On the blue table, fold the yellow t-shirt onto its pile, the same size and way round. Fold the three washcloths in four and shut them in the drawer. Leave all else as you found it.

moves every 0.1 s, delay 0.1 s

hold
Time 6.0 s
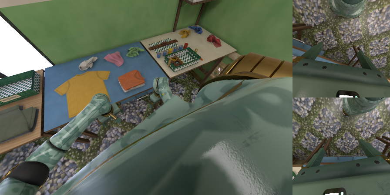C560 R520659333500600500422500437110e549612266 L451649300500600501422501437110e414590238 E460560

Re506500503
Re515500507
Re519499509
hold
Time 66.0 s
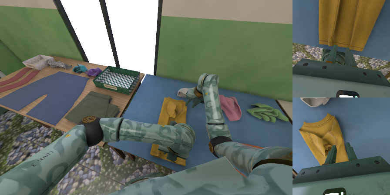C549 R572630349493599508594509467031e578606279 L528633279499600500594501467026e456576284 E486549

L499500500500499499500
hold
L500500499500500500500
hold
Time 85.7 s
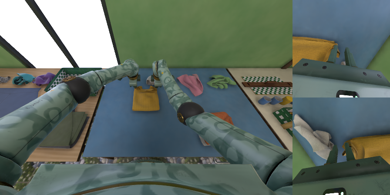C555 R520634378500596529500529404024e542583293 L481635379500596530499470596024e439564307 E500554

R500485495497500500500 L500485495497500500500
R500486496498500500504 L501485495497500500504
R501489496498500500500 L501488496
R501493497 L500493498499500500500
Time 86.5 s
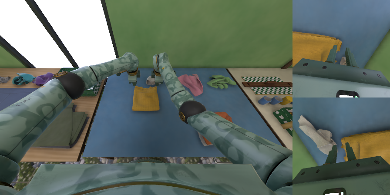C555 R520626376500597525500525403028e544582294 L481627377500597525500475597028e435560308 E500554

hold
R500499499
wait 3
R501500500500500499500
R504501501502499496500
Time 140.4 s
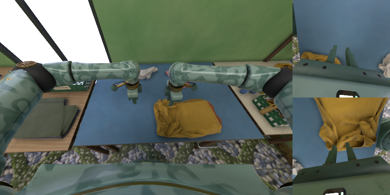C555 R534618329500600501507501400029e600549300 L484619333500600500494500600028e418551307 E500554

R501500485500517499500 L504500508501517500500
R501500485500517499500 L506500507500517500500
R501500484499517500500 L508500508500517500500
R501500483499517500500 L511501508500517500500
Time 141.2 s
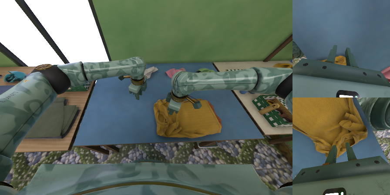C555 R535619316500600500455500410029e604547297 L491620341500600500546500589028e427554309 E500554

R501501482499517499500 L517501506500518500500
R500502483500517500500 L517501505501517500500
R501502484500517500500 L517501505501517500500
R501502484500517500500 L516502504500517500500
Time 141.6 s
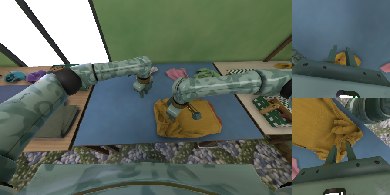C555 R535619308500600500433500426029e605547297 L499621343500600500568500573028e435556309 E500554

R500502484500517500500 L515503502500517500500
R499502485499517499500 L515502501501517499500
R498502486499518499500 L514502500501517499500
R495504486500518500500 L514504498500517500500
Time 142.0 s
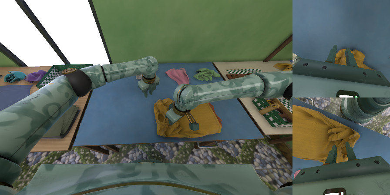C555 R535621302500600500416500446029e605547297 L506622345500600500585500553028e443558309 E500554

R491506486500517500500 L515505497500517500500
R488507486500517500500 L515505496501517500500
R486507487500517500500 L515505495501517500500
R485508487500517500500 L515506494500517500500
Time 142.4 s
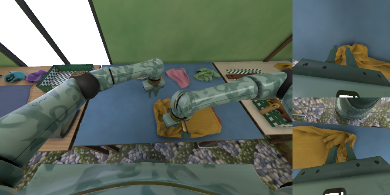C555 R532623296500600500404500470029e601549299 L512624344500600500596500529028e450560307 E500554

R485508488500517500497 L515507494500516500497
R488506491500513500500 L511505495500512499500
R492504495500508500500 L507503497500507499500
L503501498501503500500
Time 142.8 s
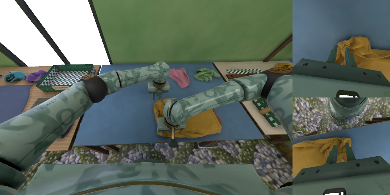C555 R525627291500600500400500494026e594552302 L518627341500600500600500506025e456562306 E500554

R499500499
L500499499500500500500
hold
L500500500
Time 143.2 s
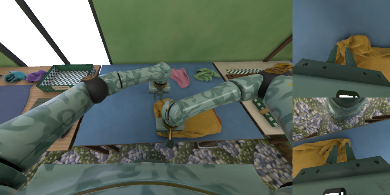C555 R524627291500600500400500497026e593553302 L519627341500600500600500503025e456562306 E500554

hold
hold
hold
R500503499 L501503499
R501508500 L503507499
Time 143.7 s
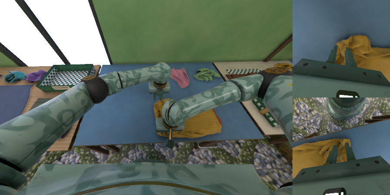C555 R524627291500600500400500497026e593553302 L519627341500600500600500503025e456563305 E500554

R501512500 L505512499
R500515500 L505516499
R500517500 L502517499
R500518500 L501518499
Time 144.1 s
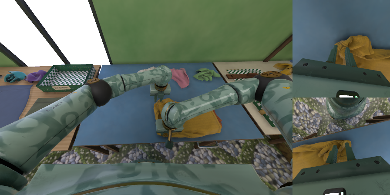C555 R525632291500600500400500497026e593556301 L521632341500600500600500503025e460565304 E500554

R500518499 L500518500
R500517499 L500517500
R500513499 L500512499
R500508500 L500508499
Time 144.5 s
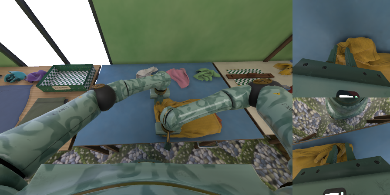C555 R525641291500600500400500497026e593562300 L521640341500600500600500503025e463568301 E500554

hold
hold
hold
L499500500
R499500499
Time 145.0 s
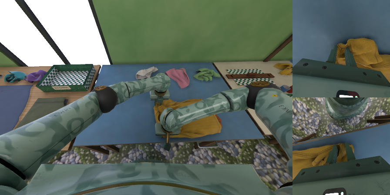C555 R525643291500600500400500497026e593563299 L521643340500600500600500503025e463569300 E500554

R499500500 L499500500
L499500500
L499500500
hold
hold
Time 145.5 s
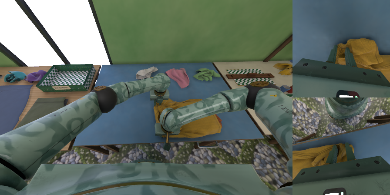C555 R525643291500600500400500497026e592563299 L521643341500600500600500503025e463570300 E500554

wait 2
R499501499
R499502499 L500501500
R500503499
R501503500 L500501499
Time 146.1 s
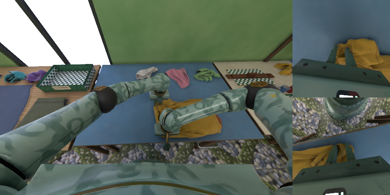C555 R524643291500600500400500497026e592564299 L521643341500600500600500503025e463570300 E500554

R500503500 L500501499
R500503500
R500503499
R500503499500500500496 L500501500500500500497
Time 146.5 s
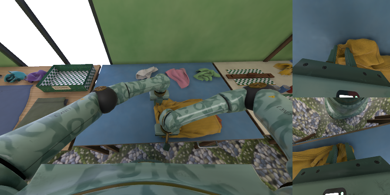C555 R525645291500600500400500497026e592565299 L521644341500600500600500503025e463570300 E500554

R500504500
hold
hold
R500503500500500500496 L500501500500500500496
hold
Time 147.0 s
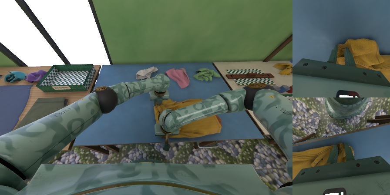C555 R525645291500600500400500497022e592565299 L521644341500600500600500503022e464570300 E500554

R500503499499500501496 L500500500500500500497
L500501500
R500502499500500500496 L500501500500500500496
hold
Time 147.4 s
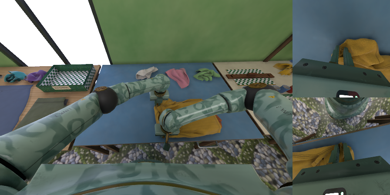C555 R525645291500600500400500497015e592565299 L521644341500600500600500503015e464570300 E500554

R499503500500500501497 L500500500500500500497
hold
L500501499500500500503
hold
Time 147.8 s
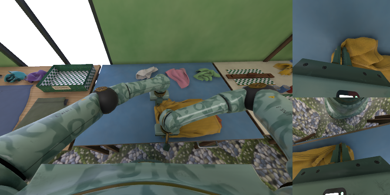C555 R525645291500600501400500497008e592565299 L521644341500600500600500503006e464570300 E500554

R500502500499500500497 L500500500500500500497
L500500500
R500503500500500500504 L500501500
L500501500500500500504
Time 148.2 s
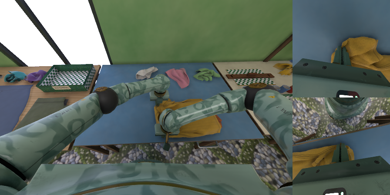C555 R525645291500600500400500497003e592565299 L521645341500600500600500503003e464570300 E500554

R500503499500500500495 L500501500500500500495
hold
R500502500
hold
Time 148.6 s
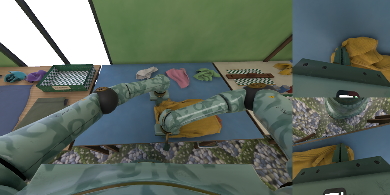C555 R524645291500600500400500497003e592565299 L521645341500600500600500503003e464570300 E500554

R500503500
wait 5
R500497500 L500496500
R500490500 L499489500500501500500
R500481500 L499481500
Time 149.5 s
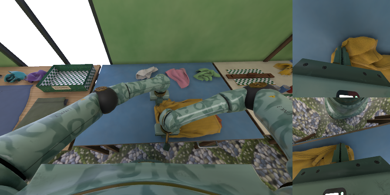C555 R524644291500600500400500497003e592564299 L521643341500600500600500503003e464570300 E500554

R500474500 L499475501
R500472500 L499473501
R500473500 L499473502
R500473501 L498473502
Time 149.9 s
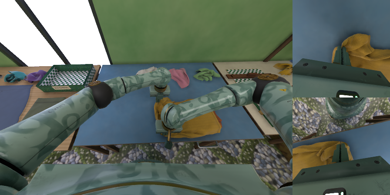C555 R524633291499600500400499497003e593558301 L520633341500600500600500503003e460566303 E500554

R500472501 L497472503500499500500
R500473502499498500500 L495473504500497500500
R500474503500496500500 L493474506499496500500
R500475504500494499500 L491475507499495500500
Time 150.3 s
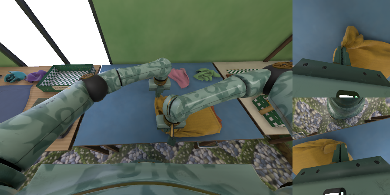C555 R525621292499600500400499495003e594549303 L519621343500600501600500505003e456561306 E500554

R500476505500493499500 L490475508500494500500
R499476506500493500500 L489476509500493500500
R500477506500493500500 L487477509500492500500
R500478506500492500500 L487477510500491500500
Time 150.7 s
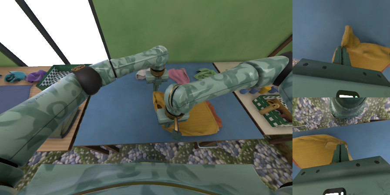C555 R525610294500600500401500485003e594540303 L514610347501600500599499515003e452555309 E500554

R500480506500491500500 L487479510500491501500
R500485505500493500500 L490485508500493501500
R501491503500496500500 L494490505500496500500
R501496501500498500500 L497495502
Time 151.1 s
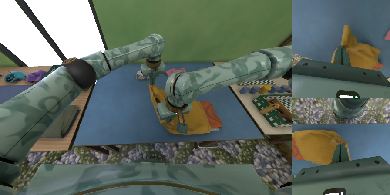C555 R525602296500600500403500474003e595534303 L509602351500600500597500526003e449550310 E500554

R500499500 L499498500500499500500
hold
hold
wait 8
R500498500500499500500 L500498500
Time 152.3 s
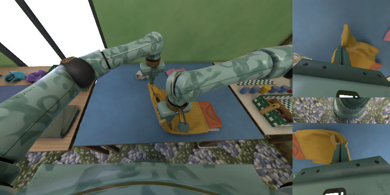C555 R525602297500600500404500473003e596533303 L509602351500600500596500527003e449549310 E500554

R500493502500498499500 L496493501500498499500
R499487504500496498500 L492487503500496498500
R499480508500493498500 L486479505500494498500e484486503
R499474511501491497500 L483473507501491497500e480482503
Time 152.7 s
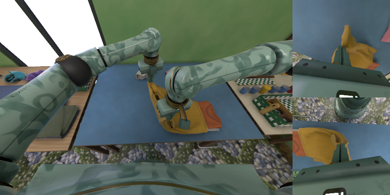C555 R525598298502600500405502468003e595531303 L506598352502600500595498531003e446548311 E500554

R499471512501491496500e495480500 L482471507501490497500
R499471513502491496500e492482500 L480471507501490497500
R499473514502490496500 L480472508502490496500
R499473515502490496500 L480472508502490496500
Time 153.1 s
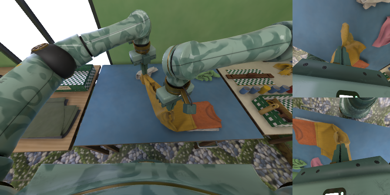C555 R524586304507600503411507456003e593523303 L498586356507600503589492545003e437540312 E500554

R498472517503489497500 L479471508502490497500
R498473518503489497500 L478473507502489497500
R499474519503489496500 L478473507503489496500
R498475520504488496500 L477474508503489496500
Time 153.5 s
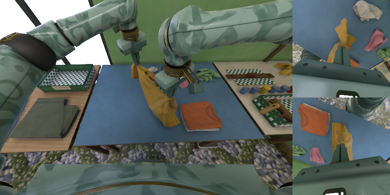C555 R524573311511599508420513442003e590515302 L489573359511599508580486558003e428534311 E500554

R496475521505488496500 L476475508504488496500
R496475523506488496500 L476475507505488496500
R495477523507488496500 L477476506506488496500
R495478523507489496500 L478477505507488496500
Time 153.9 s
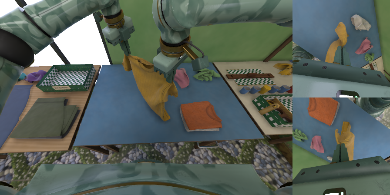C555 R522562321515597517433523430003e587509302 L478562363516597518568476570003e418529308 E500554

R494480524507489495500e489498503 L478479505507489496500
R493481524508489495500 L478480506507489495500
R493482525509489495500 L479482506507489495500
R493482525509489495500 L480482505508489495500
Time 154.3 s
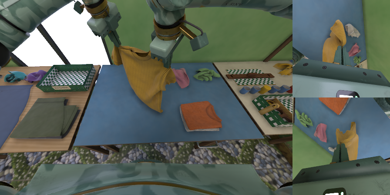C555 R520554332518594530447535423003e582507302 L469553366518593531552464577003e408526304 E500554

R493483525508489495500 L480483505508490495500
R493484526508489495500 L480484506508490495500
R492485528509489495500 L480485507508489495500
R491486529509489495500 L480485507507489495500
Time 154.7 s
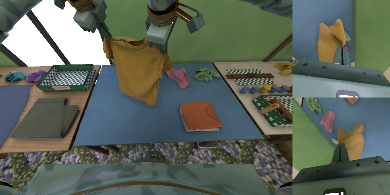C555 R517546343519588544464548420003e577507304 L460546368519587545537451579003e399526300 E500554

R490487529508489496500e488516508 L480486508507489495500
R490488531508488497500e489520509 L480487508508489496500
R489489533509488498500 L481488509508488498500
R488488533510488498500 L482488509508488498500
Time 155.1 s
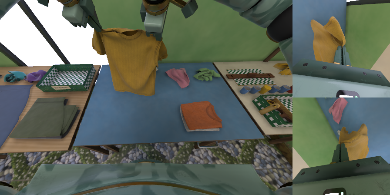C555 R512540357516581556480558421003e572513307 L451540372516580557519440578002e394526296 E500554

R486490533510488499500 L482489509508488499500
R486490534510488500500 L482490509509488500500
R486492535510488501500 L483492509509489501500
R486493533510489501500 L485493509509490501500
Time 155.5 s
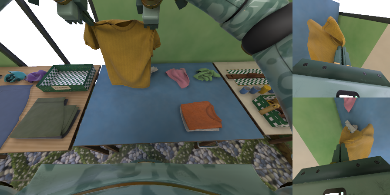C555 R507536371507573568495568427003e567521310 L443536376506572569505431572002e391526294 E500554

R489495525508491501500 L489495507507492501500
R493496515506494501500 L493497503504495500500
R497498507 L497498501502497500500
hold
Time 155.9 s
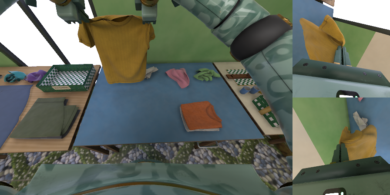C555 R503535381498567575502575433003e564526310 L439534379499566575498425566002e390526293 E500554

hold
R500499499
hold
hold
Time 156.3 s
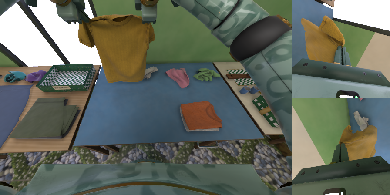C555 R503535381498566575502575434003e564526311 L439534379498566575498425566002e390526293 E500554

hold
R500499498
hold
hold
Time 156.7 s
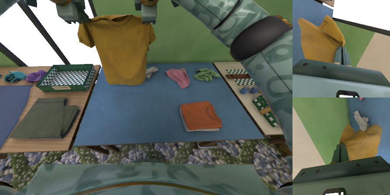C555 R502534381498566575502575434003e564526311 L439534379498566575498425566002e390526293 E500554

hold
hold
hold
hold
